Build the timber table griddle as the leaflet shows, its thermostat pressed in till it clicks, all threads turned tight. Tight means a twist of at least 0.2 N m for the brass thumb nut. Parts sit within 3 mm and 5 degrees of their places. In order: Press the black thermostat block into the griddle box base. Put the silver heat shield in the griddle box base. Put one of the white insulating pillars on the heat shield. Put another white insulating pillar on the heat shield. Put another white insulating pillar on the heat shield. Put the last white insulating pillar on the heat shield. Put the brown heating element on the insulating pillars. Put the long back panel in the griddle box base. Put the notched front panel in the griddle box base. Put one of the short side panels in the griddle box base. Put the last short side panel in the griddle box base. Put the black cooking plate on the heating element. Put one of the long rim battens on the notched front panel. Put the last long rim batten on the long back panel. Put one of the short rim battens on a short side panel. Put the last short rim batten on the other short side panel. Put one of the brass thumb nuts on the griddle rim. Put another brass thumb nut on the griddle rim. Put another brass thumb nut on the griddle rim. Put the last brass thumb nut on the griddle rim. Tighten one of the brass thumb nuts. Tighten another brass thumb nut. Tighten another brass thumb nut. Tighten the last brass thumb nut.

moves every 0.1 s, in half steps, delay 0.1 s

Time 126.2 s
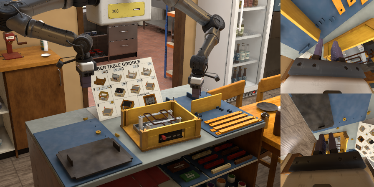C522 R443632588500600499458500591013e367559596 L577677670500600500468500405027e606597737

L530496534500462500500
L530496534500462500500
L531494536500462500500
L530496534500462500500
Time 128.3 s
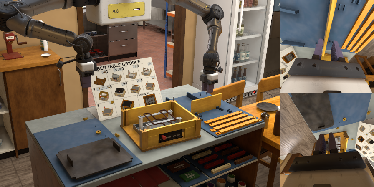C522 R443632588500600499458500591013e367559596 L595683692500600501551501414027e607587756

L496556501
L498552501
L500540500
L500528500
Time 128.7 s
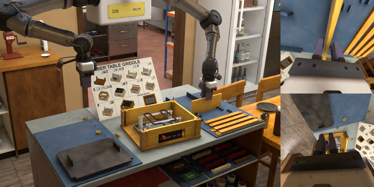C522 R443632588500600499458500591013e367559596 L595693692500600501551501414027e604593754

L500514500
hold
hold
L500500500500498500473
L500500500
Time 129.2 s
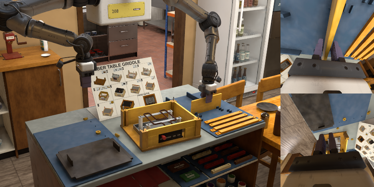C522 R443632588500600499458500591013e367559596 L595695692500600501551501414027e603595753

hold
hold
hold
hold
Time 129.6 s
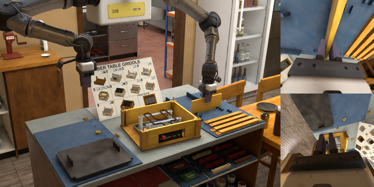C522 R443632588500600499458500591013e367559596 L595695692500600501552501414011e603595753

hold
hold
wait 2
L500488500
L500474500
